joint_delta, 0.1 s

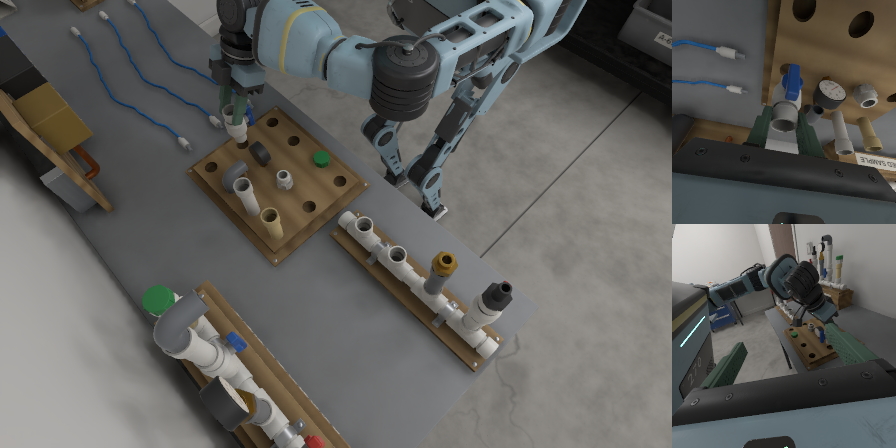R joints 53 42 17 127 -62 82 -22, 393 -231 1147, 20 96 -18, 98 -21 -1, 110. L joints 124 7 -91 84 -110 87 -96, 587 -24 977, 44 5 -90, -10 100 0, 33. Torso joints 396. Base. Camera 754 592 1637, -24 -38 -89, -79 61 -5

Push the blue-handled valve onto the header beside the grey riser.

R500500499500499500500500 L537549527543535532483490 B500500500
